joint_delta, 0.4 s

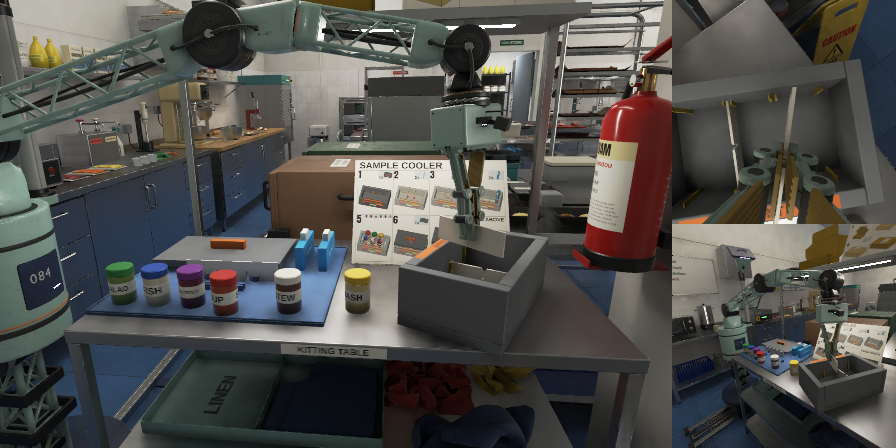R joints 1 69 31 -6 75 -134, 1152 -45 1043, 8 -10 -99, -71 -71 1, 3. Torso joints 200. Base. Camera 988 -910 1302, -12 95 -28, 99 12 -2

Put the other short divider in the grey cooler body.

R501508494501487475497 B500500500
